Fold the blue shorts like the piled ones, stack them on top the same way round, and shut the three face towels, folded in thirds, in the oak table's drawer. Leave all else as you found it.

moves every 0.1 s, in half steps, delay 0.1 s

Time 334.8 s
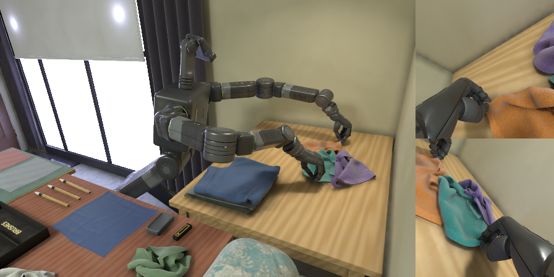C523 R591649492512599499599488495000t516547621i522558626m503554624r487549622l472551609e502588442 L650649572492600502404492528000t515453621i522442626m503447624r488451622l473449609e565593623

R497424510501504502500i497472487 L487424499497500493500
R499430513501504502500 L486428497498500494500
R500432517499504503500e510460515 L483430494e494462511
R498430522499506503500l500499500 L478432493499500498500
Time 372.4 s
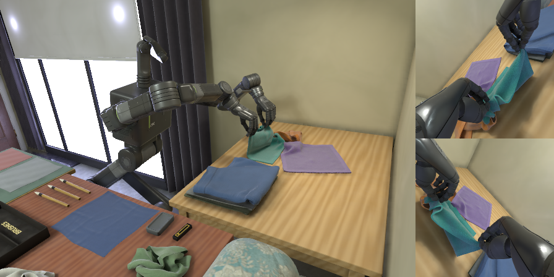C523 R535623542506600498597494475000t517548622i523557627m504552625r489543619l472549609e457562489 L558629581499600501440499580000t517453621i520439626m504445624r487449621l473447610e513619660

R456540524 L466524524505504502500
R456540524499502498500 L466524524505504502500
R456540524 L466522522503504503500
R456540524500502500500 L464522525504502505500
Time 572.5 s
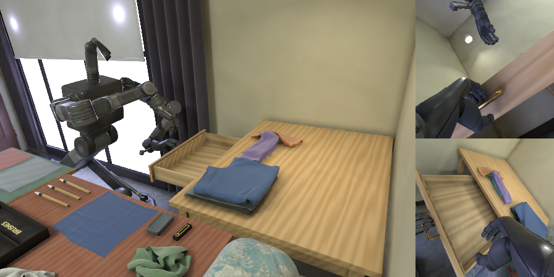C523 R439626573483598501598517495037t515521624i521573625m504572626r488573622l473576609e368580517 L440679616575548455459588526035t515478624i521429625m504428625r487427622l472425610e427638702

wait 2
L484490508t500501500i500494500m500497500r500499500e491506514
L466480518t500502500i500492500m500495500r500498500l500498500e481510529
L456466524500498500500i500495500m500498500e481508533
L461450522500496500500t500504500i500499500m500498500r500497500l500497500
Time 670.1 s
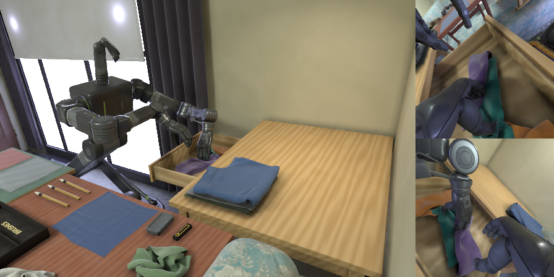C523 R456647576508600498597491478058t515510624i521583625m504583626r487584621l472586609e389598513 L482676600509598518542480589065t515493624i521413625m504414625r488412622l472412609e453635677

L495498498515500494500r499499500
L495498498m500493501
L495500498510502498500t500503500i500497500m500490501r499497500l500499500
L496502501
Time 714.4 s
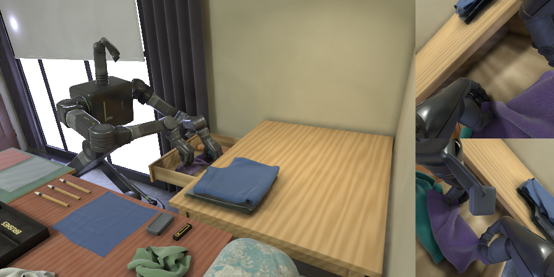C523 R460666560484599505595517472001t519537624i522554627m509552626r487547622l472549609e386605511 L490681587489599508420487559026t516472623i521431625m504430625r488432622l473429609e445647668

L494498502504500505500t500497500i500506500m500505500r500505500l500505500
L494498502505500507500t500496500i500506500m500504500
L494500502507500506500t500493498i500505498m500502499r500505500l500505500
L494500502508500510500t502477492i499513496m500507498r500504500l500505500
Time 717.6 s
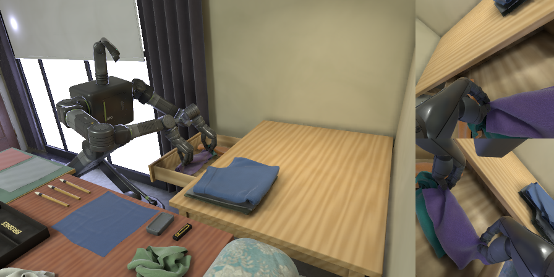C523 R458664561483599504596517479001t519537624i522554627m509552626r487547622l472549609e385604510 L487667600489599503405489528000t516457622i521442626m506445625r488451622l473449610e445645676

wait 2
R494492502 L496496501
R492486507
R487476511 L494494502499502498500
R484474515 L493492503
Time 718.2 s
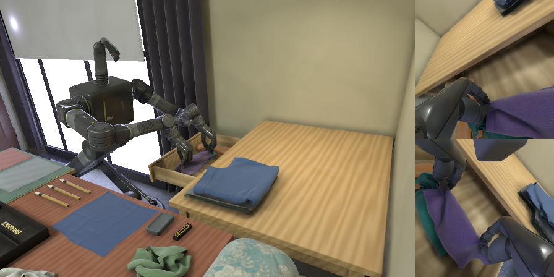C523 R458663562483599504596517478001t519537624i522554627m509552626r487547622l472549609e385604510 L486667600490599503405489528000t516457622i521442626m506445625r488451622l473449610e445645676

R482470515 L493492503500502500500
R484470515 L493492505500502500500
R485470517 L493492505
R485472517 L493492505502502499500
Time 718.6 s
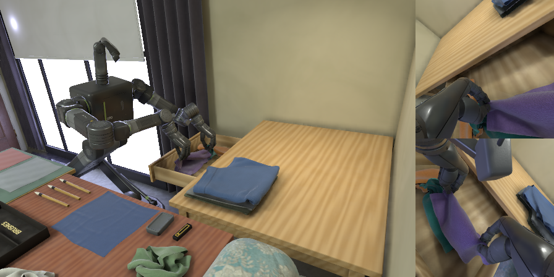C523 R455658565483599504596517478001t519537624i522554627m509552626r487547622l472549609e385601510 L485666601490599503405490530000t516457622i521442626m506445625r488451622l473449610e445645677

R486476514 L493494503502502499500
R488480509 L494494502
R491488505 L496496501500502500500
hold
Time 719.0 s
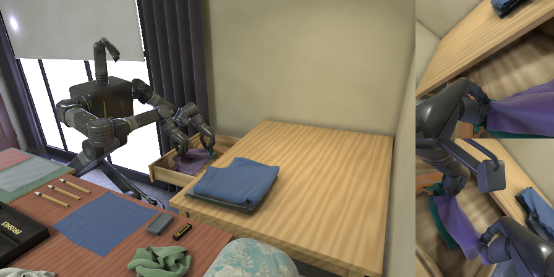C523 R453654567483599504596517478001t519537624i522554627m509552626r487547622l472549609e386599510 L485665601490599504406490531000t516457622i521442626m506445625r488451622l473449610e445645677

hold
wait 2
R500490500 L497494499499504498500
R503480501 L496490500499510498500
R507470502 L496486501499516498500
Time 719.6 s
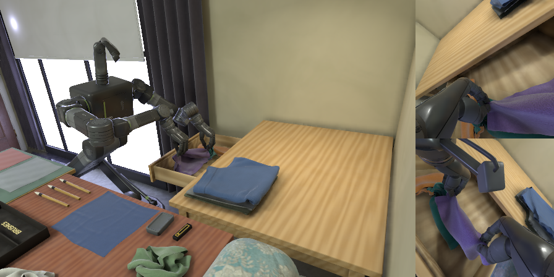C523 R453653568483598504596517479001t519537624i522554627m509552626r487547622l472549609e386598510 L485665601491599503406490533000t516457622i521442626m506445625r488451622l473449610e445645678

R509466501 L496484501499518496500
R511462500 L496482501499520496500
R513460499 L496482501499522496500
R513460499 L496482501499522496500
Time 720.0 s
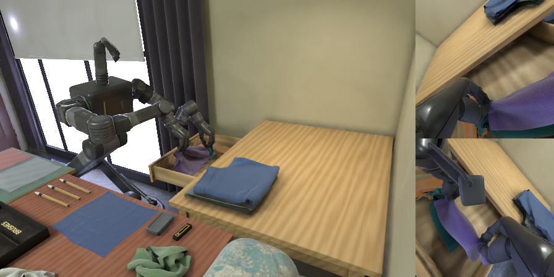C523 R455648568483598504596517479001t519537624i522554627m509552626r487547622l472549609e387596511 L484663602493600504410492543000t516457622i521442626m506445625r488451622l473449610e446644680

R512462498 L496482501496520495500
R512462498 L498480501496516495500
R512462498 L498480501496516495500
R514462497 L500482500496516495500
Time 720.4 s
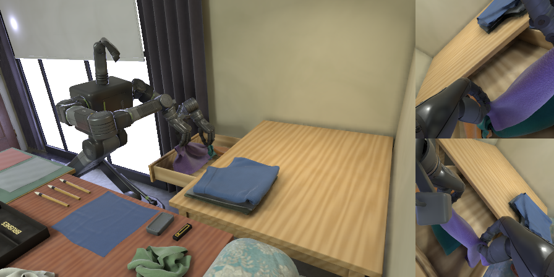C523 R458641568483598504596517478001t519538624i522554627m509552626r487547622l472549609e388592512 L484660602496600503416495555000t517457622i521442626m506445625r488451622l473449610e446642684

R514466497 L501482502498516494500
R514470497 L500484500498514494500
R509474496 L500486500499510496500
L497492499497506499500
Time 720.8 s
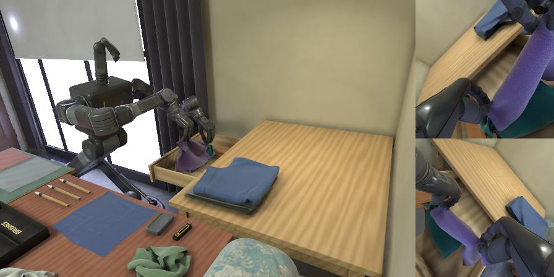C523 R461634567483598504596517479001t519538624i522554627m509552626r487547622l472549609e390588514 L485656602499600501422499563000t517457622i521442626m506445625r488451622l473449610e446641686

R499492498 L498496501
hold
hold
R497498499
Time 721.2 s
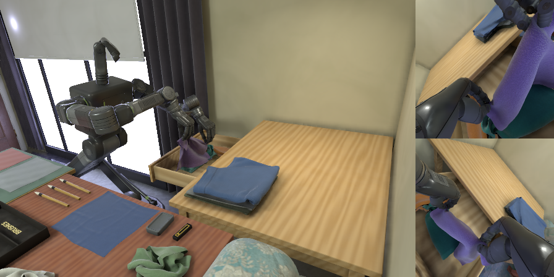C523 R462633567483598504596517479001t519538624i522554627m509552626r487547622l472549609e390588514 L485656602500600500424500565000t517457622i521442626m506445625r488451622l473449610e446640687

hold
hold
hold
hold
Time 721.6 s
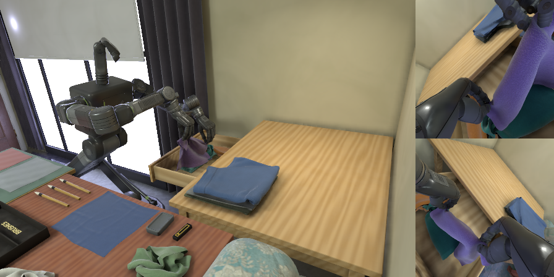C523 R462633567483599504596517479001t519538624i522554627m509552626r487547622l472549609e390588514 L485656602500600500424500565000t517457622i521442626m506445625r488451622l473449610e446640687

hold
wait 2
R506496489501500497500 L500492494
R515496477500500496500 L502484489499500498500
R522498463500500494500 L504478483
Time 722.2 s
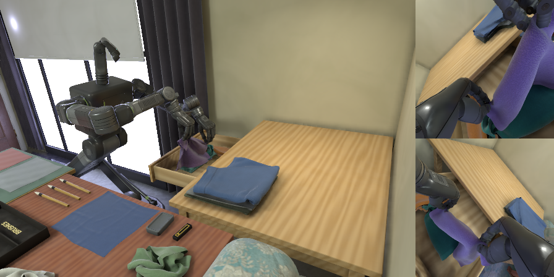C523 R463633566484599504596517479001t519538624i522554627m509552626r487547622l472549609e390588514 L485655602500600500424500565000t517457622i521442626m506445625r488451622l473449610e447640686

R525500458499502492500 L506476483
R525500458499502492500 L506476483499500498500
R522500462499502492500 L504476483
R516500468497502493500 L501480487499500496500
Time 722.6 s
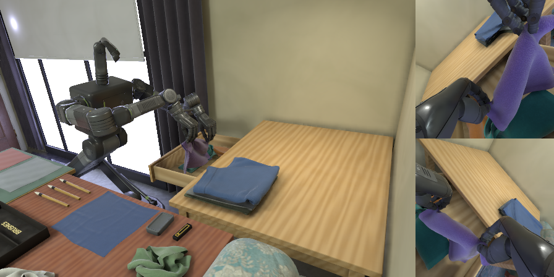C523 R468633558489599503597512478001t519538624i522554627m509552626r487547622l472549609e388589512 L487651598501600499424501565000t517457622i521442626m506445625r488451622l473449610e449639683

R511500472496502491500 L500484489
R507500478498502490500 L497488493
R504500481499502492500 L498490494499500498500
R498502488499502492500
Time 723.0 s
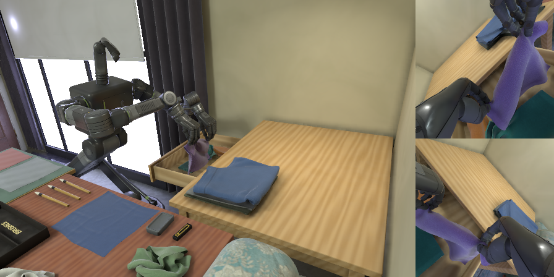C523 R471634553495600502597506476001t519538624i522555627m509552626r487547622l472549609e386590510 L487649596502600499424502565000t517457622i521442626m506445625r488451622l473449610e450638680

R495504491 L497496499497500499500
R487510499500500494500 L494500502
R482516503 L492506507
R474524510499500496500 L489510511
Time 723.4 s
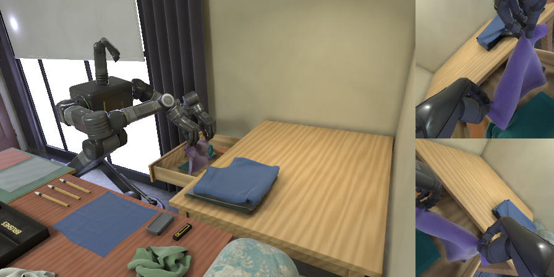C523 R470635552498600501597502476001t519538624i522555627m509552626r487547622l472549609e384591508 L487649596502600497424504565000t517457622i521442626m506445625r488451622l473449610e450639680

R470528512499500496500 L486510514
R468526512 L485508512
R470524512 L485508512
R473522513499500498500 L487508510
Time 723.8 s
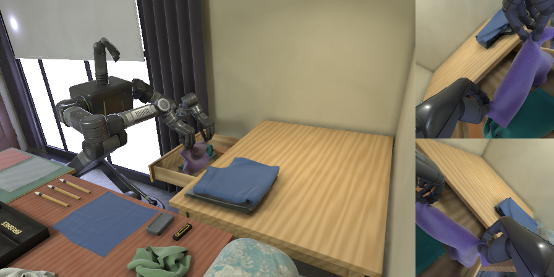C523 R464641555500600500597500476001t519538624i522555627m509552626r487547622l472549609e382594506 L484651599502600497424504565000t517457622i521442626m506445625r488451622l473449610e448640684

R473522513 L487506510
R473520513 L487506510
R473520513 L487506510
R473518513 L487504510
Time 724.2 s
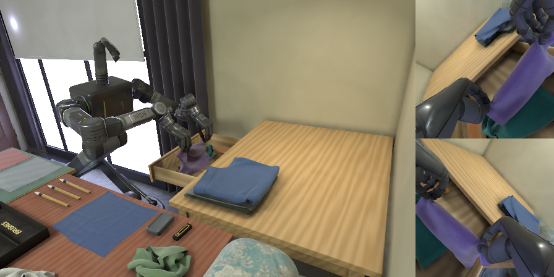C523 R460645557501600500597499476001t519538624i522555627m509552626r487547622l472549609e381596505 L483653601502600497424504565000t517457622i521442626m506445625r488451622l473449610e446641686

R473516513 L486504508
R475514512 L488502507
R480510510 L489502504
hold
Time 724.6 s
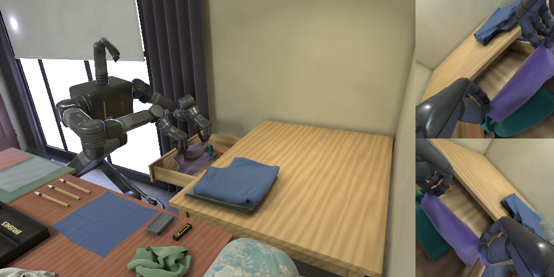C523 R455649559501600500597499476001t519538624i522555627m509552626r487547622l472549609e380598504 L480654602503600497424504565000t517457622i521442626m506445625r488451622l473449610e445641688

R494500502 L496498501
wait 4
R494500502 L494500502502500499500
R491506504501500502500 L491500504503500501500
R484512508 L487502505
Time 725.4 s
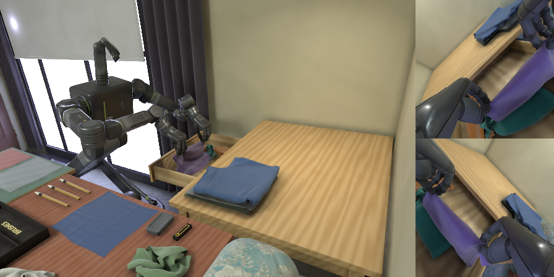C523 R455649560501600500597499476001t519538624i522555627m509552626r487547622l472549609e379598504 L480654603503600498424503565000t517457622i521442626m506445625r488451622l473449610e445641689

R482514509501500504500 L486502508501500504500
R479516512501500504500 L484504508503500503500
R478516511501500504500 L484504508503500503500
R478516511501500504500 L484504508
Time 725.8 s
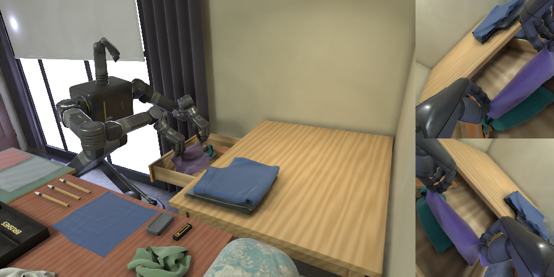C523 R451653562498600501597502476001t519538624i522555627m509552626r487547622l472549609e379600504 L477655604500600500424501565000t517457622i521442626m506445625r488451622l473449610e444641690

R480516510501500504500 L484504508503500503500
R480516510500500504500 L484504508
R479516512500500504500 L483504507503500503500
R483512511501500504500 L486504508
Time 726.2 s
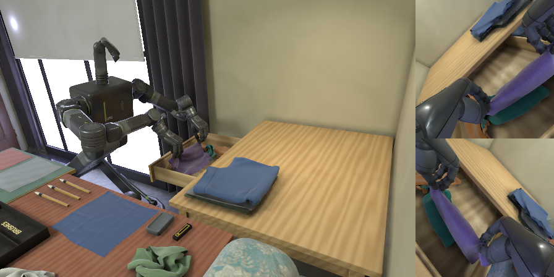C523 R447656564495600501597505476001t519538624i522555627m509552626r487547622l472549609e380602505 L474657606499600501424498565000t517457622i521442626m506445625r488451622l473449610e443642692

R486510508 L489502504501500504500
L493500503
hold
hold
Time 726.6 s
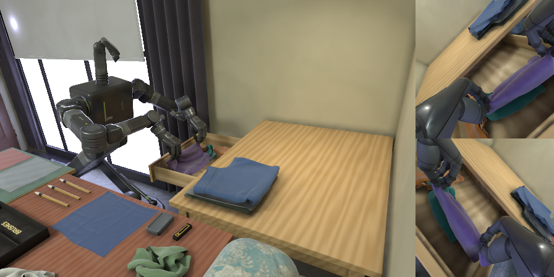C523 R445658566494600502597506476001t519538624i522555627m509552626r487547622l472549609e379603505 L473657607497600502424496565000t517457622i521442626m506445625r488451622l473449610e443642692

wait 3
R501502497501500502500 L501500497
R505506496 L507504495502498499500
R510514494501500504500 L510508494503496501500
R512518493501500504500 L514510492503496503500
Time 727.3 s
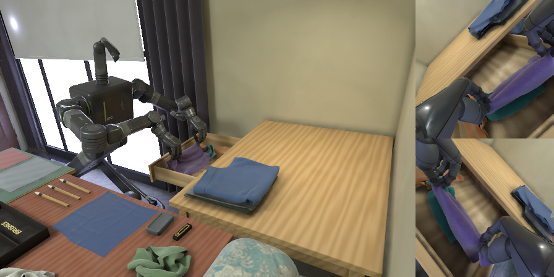C523 R446659565493600502597507476001t519538624i522555627m509552626r487547622l472549609e380604505 L474658607497600503423496564000t517457622i521442626m506445625r488451622l473449610e443642691

R513520490501500504500 L516510492504496505500
R513518490500500504500 L516512492504496505500
R513518490500500504500 L515512490503494503500
R514518492501500504500 L515512490503494503500
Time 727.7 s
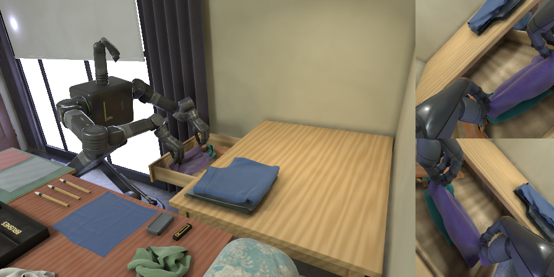C523 R449663564490599503596510476001t519538624i522555627m509552626r487547622l472549609e380605506 L477660605494600505422492562000t517457622i521442626m506445625r488451622l473449610e444642688

R514520492501500504500 L515512490503494503500
R514520492501500504500 L514514492501494504500
R512520493501500504500 L514514492501494504500
R512520491501500504500 L516514492503494503500
